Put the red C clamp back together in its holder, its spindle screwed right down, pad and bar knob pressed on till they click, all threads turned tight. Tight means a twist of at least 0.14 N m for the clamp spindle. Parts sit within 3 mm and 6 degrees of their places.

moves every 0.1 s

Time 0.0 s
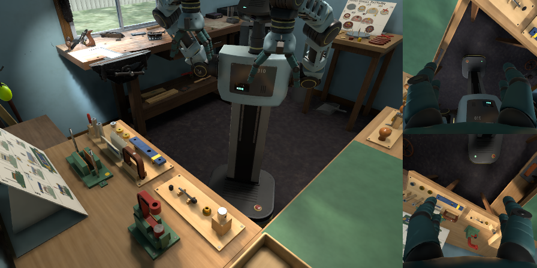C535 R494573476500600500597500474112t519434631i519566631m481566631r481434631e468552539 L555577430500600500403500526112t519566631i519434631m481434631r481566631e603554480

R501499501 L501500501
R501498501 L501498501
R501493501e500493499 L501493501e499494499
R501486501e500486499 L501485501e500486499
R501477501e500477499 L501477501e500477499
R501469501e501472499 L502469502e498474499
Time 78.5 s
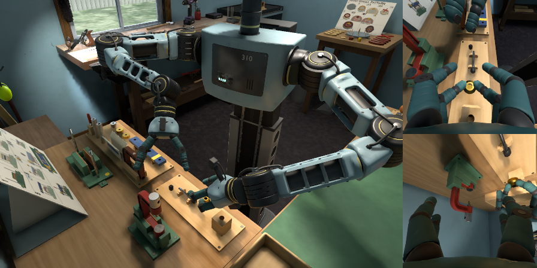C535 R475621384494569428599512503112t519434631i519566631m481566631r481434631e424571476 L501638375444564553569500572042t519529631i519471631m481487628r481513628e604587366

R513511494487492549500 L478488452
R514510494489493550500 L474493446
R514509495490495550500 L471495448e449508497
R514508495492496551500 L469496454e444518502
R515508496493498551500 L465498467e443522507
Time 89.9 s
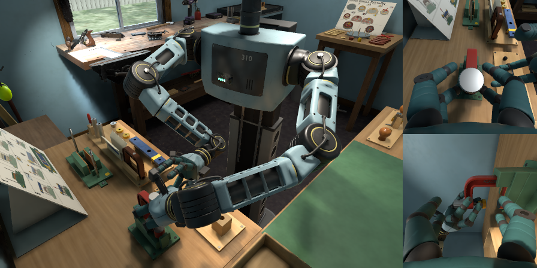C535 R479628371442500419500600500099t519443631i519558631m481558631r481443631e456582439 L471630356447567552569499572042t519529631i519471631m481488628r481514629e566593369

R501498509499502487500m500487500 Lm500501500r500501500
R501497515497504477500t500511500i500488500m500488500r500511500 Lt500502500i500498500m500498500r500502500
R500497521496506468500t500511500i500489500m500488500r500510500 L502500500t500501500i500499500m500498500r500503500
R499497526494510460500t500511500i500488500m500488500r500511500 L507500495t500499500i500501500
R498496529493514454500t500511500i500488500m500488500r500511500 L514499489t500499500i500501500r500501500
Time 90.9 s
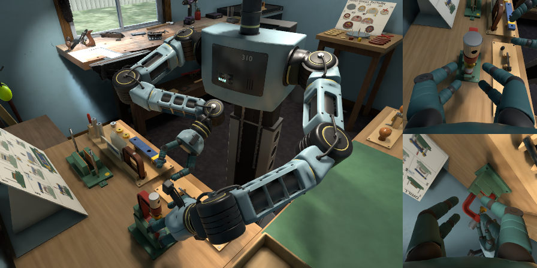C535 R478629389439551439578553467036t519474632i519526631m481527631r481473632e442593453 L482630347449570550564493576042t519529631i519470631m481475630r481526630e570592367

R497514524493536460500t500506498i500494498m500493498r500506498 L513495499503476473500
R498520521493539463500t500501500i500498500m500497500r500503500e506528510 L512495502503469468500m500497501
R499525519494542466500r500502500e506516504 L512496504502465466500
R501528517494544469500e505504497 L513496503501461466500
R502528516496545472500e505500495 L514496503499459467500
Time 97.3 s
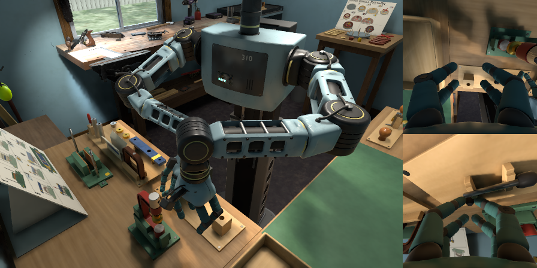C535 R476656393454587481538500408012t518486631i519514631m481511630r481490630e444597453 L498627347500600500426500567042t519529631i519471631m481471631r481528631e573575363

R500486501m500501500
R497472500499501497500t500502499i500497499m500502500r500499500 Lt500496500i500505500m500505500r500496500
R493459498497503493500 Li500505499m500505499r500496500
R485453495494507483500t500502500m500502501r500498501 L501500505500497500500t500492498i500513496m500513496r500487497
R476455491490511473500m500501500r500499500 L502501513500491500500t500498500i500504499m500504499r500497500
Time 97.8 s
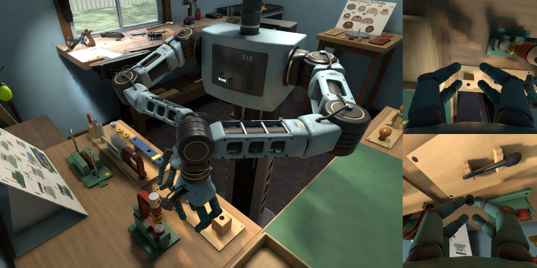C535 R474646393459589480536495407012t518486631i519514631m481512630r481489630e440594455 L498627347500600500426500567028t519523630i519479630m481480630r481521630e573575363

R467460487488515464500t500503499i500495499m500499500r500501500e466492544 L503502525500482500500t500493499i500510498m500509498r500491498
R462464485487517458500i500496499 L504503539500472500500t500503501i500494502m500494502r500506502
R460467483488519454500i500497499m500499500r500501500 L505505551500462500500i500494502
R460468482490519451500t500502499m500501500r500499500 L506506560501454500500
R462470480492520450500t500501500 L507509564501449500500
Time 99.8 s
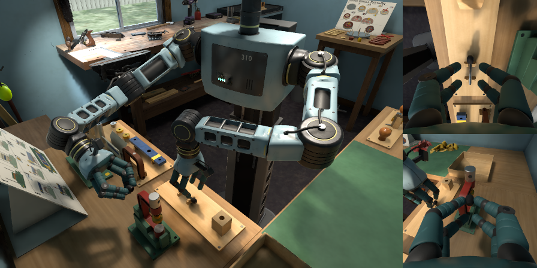C535 R453624366575550457451500413012t518486631i519514631m481511630r481490630e438600462 L493646389500600500426500433030t519523631i519477631m481477631r481523631e566588367

Rt500502500m500501501
Ri500497499m500502501r500498501
Rt500501500
Ri500498499
hold
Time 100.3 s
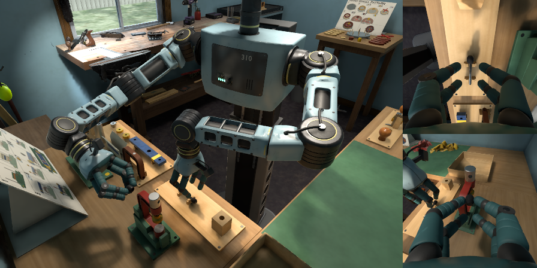C535 R453624366575550457451500413013t518485631i519514631m481513631r481488631e438600462 L493646389500600500426500433030t519523631i519477631m481477631r481523631e566588367

L502500500
L502500499
Rm500501500
Rr500499500 L501500500
hold
hold
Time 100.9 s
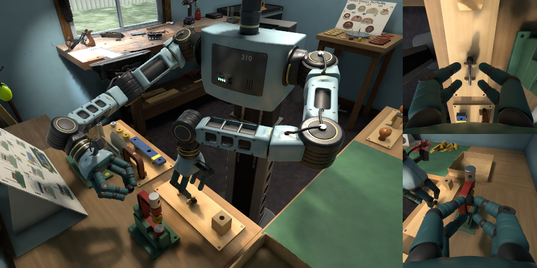C535 R453624366575550457451500413013t518485631i519515631m481514631r481488631e438600462 L493646388500600500426500433030t519523631i519477631m481477631r481523631e567588367

L500507501
L500515501
L500521500
L501523500
L501521500
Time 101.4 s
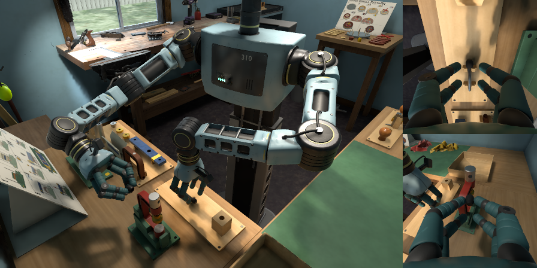C535 R453624366575550457451500413013t518485631i519515631m481514631r481487631e438600462 L493653388500600500426500433030t519523631i519477631m481477631r481523631e566590368

L501517501
L501511501
hold
hold
hold
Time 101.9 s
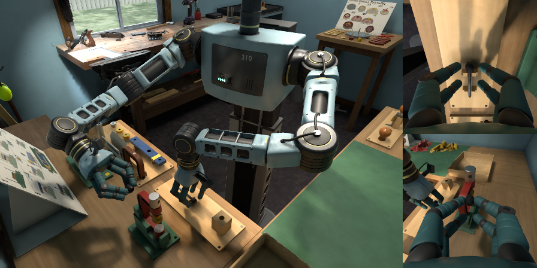C535 R453624366575550457451500413013t518485631i519515631m481514631r481487631e438600462 L493656388500600500426500433030t519523631i519477631m481477631r481523631e566592368

Ri500498500 L501500500
hold
Lt500496500i500505500m500505500r500495500
hold
Lt500496500i500505500m500505500r500495500
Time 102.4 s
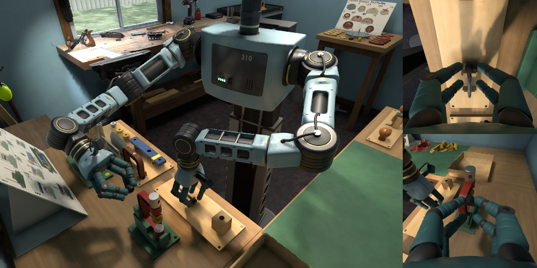C535 R453624366575550457451500413013t518486631i519515632m481514631r481487631e438600462 L493656388500600500426500433023t519520631i519481631m481481631r481519631e566592368

Lt500496500i500505500m500505500r500495500
Lt500496500i500505500m500505500r500495500
Lt500496500i500505500m500505500r500495500
Lt500496500i500505500m500505500r500495500
Lt500496500i500503500m500505500r500495500
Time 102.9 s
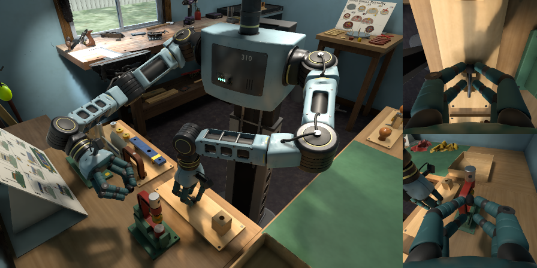C535 R453624366575550457451500413013t518486631i519515632m481514631r481487631e438600462 L493656388500600500426500433013t519515631i519486632m481487631r481513631e566592368

Lt500501500i500500499m500505500r500495500
Li500500499m500505500r500495500
Lt500498499i500504498m500501499r500498499
Lt500494498i500510497m500507496r500493496
Lt500490497i500515495m500512494r500488494
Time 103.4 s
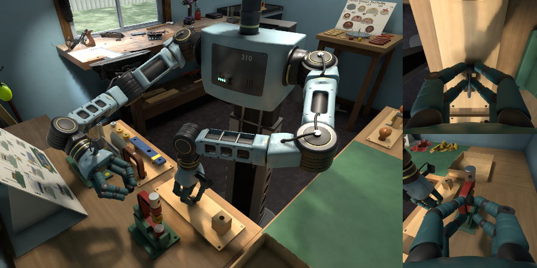C535 R453624366575550457451500413013t518486631i519515632m481514631r481487631e438600462 L493656388500600500426500433011t519514631i519487631m481490631r481510631e566592368

Lt500489496i500516494m500515493r500485493
hold
hold
L501491501i500516493
L501481500500499500500r500487494
L502466496
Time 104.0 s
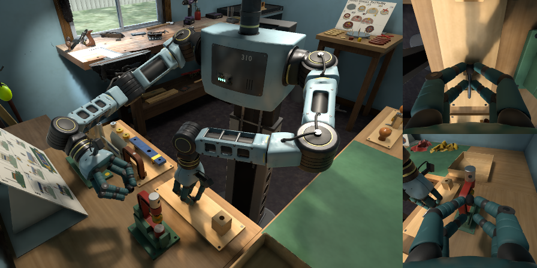C535 R453624366575550457451500413013t518486631i519515632m481514631r481487631e438600462 L493654388500600500426500433010t519514631i519487631m481491631r481509631e566592368

L504456490500498500500
L508452478500496500500
L512453466500494499500
L516455452500491499500
L518457443500490500500
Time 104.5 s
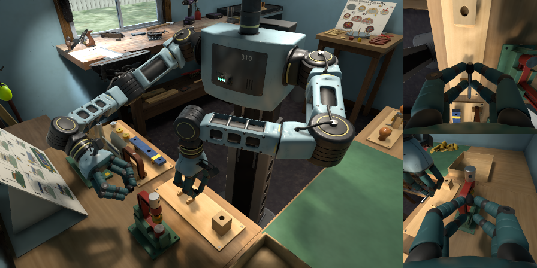C535 R453624366575550457451500413013t518486631i519515632m481514631r481487631e438600462 L496638379500600500430500428010t519513631i519487631m481491630r481509631e571584365

L519458439500489500500
L518460438500489500500
L511463441500488500500
L501467445500488499500
L486475454499489499500
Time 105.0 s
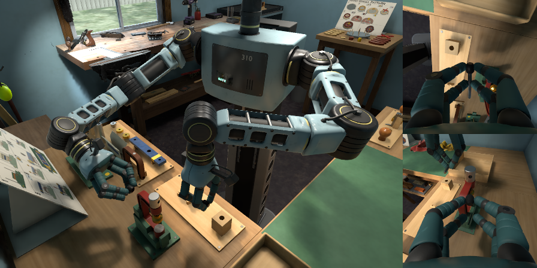C535 R454624366575550457451500413013t518486631i519515632m481514631r481487631e438600462 L501623355500600501442501419010t519513631i519487631m481491630r481509631e577577363

L473483464499490500500
L470491476499492500500
L474495486499494500500i500517492m500513494
L484498494
L492499498
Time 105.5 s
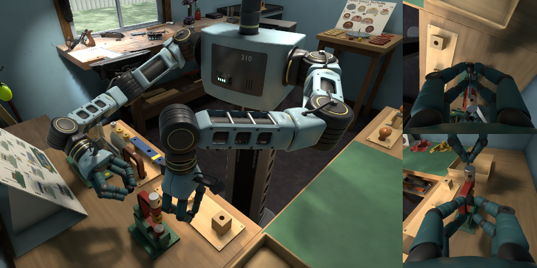C535 R453624366575550457451500413013t518486631i519515632m481514631r481487631e438600462 L491619345501600501451502413010t519514631i519487631m481491631r481509631e565573366

hold
hold
hold
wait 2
L501500502499499500500
L501501502498498500500
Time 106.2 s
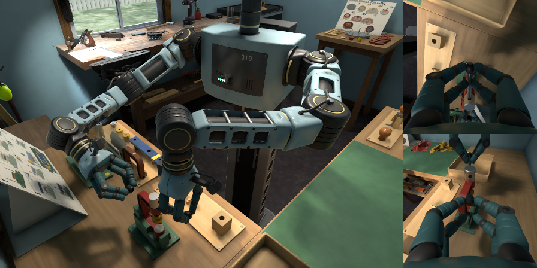C535 R453624366575550457451500413013t518486631i519515632m481514631r481487631e438600462 L490619345500600500451501413010t519514631i519487631m481491631r481509631e564573366

hold
L500501502499498500500
L498500503
L497500504
L496499504
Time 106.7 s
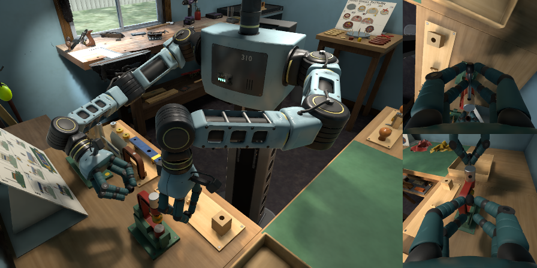C535 R453624366575550457451500413013t518486631i519515632m481514631r481487631e438600462 L490619345501600499453499412010t519514631i519487631m481491631r481509631e563573366

L495499504
L494499505m500512495r500488495
L492499506
L491499507
L490499507
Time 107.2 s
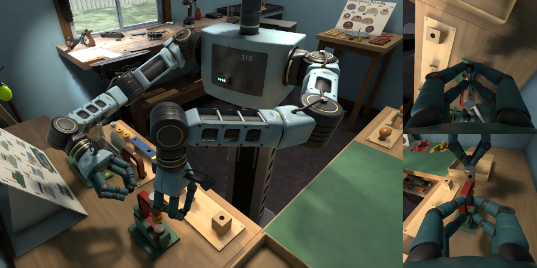C535 R453624366575550457451500413013t518486631i519515632m481514631r481487631e438600462 L487619347501600499453500412010t519514631i519487631m481491631r481509631e560573367

L490499507
L490499507
hold
hold
hold
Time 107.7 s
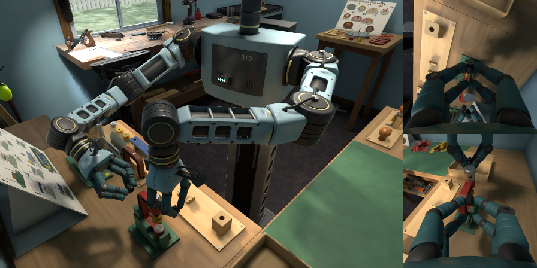C535 R453624366575550457451500413013t518486631i519515632m481514631r481487631e438600462 L483619349501600499453500412010t519514631i519487631m481491631r481509631e557573369

hold
hold
Rm500510500r500491500 L501500501
Rm500516503r500485503
Rm500516503r500485503
Rm500516502r500484502
